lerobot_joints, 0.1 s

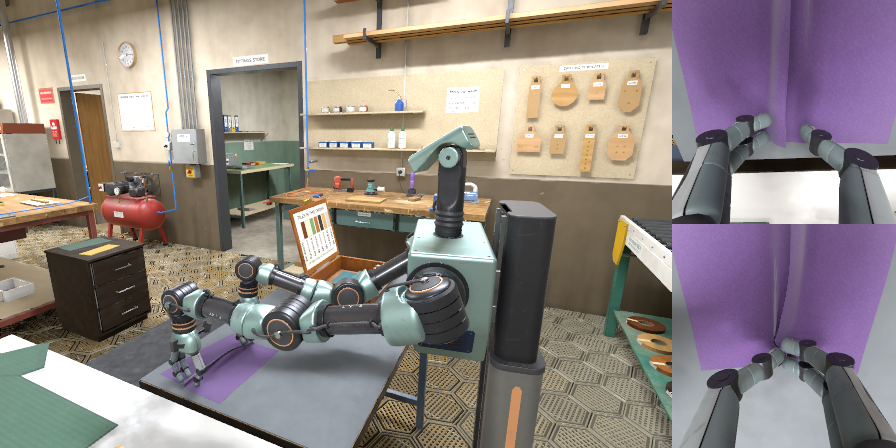R joints 51 -18 58 -5 -107 23, 635 -53 821, 3 12 -99, 98 -19 0, 0, tips 0 -8 144, 12 5 145, -12 5 145. L joints 68 -8 27 -3 -95 -8, 694 152 817, 1 -1 -100, -96 27 -1, 31, tips 0 26 146, 12 -21 147, -12 -24 147. Torso joints 594. Base. Camera 79 882 1458, 26 -93 -24, -96 -27 0
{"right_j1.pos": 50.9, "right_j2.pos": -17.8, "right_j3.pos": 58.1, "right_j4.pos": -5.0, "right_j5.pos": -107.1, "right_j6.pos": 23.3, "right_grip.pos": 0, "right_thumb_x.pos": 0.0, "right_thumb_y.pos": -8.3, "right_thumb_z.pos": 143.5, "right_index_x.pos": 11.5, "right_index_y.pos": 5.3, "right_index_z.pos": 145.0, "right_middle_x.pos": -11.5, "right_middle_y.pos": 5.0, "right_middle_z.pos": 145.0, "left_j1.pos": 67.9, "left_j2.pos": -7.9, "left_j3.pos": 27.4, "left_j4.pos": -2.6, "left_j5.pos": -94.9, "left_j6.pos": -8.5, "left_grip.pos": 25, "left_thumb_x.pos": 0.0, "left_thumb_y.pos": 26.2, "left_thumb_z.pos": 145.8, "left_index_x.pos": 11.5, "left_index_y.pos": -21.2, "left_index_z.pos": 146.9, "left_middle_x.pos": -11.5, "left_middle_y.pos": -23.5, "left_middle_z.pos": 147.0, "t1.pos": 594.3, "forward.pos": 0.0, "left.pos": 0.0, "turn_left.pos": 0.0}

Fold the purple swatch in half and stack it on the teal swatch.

{"right_j1.pos": 51.3, "right_j2.pos": -17.7, "right_j3.pos": 57.5, "right_j4.pos": -4.9, "right_j5.pos": -106.9, "right_j6.pos": 23.3, "right_grip.pos": 0, "right_thumb_x.pos": 0.0, "right_thumb_y.pos": 0.1, "right_thumb_z.pos": 139.6, "right_index_x.pos": 11.5, "right_index_y.pos": -1.1, "right_index_z.pos": 142.1, "right_middle_x.pos": -11.5, "right_middle_y.pos": -1.7, "right_middle_z.pos": 142.0, "left_j1.pos": 68.1, "left_j2.pos": -7.8, "left_j3.pos": 26.1, "left_j4.pos": -2.3, "left_j5.pos": -93.5, "left_j6.pos": -8.5, "left_grip.pos": 19, "left_thumb_x.pos": 0.0, "left_thumb_y.pos": 22.2, "left_thumb_z.pos": 144.8, "left_index_x.pos": 11.5, "left_index_y.pos": -19.2, "left_index_z.pos": 145.9, "left_middle_x.pos": -11.5, "left_middle_y.pos": -20.5, "left_middle_z.pos": 146.0, "t1.pos": 593.8, "forward.pos": 0.2, "left.pos": -0.1, "turn_left.pos": 0.0}
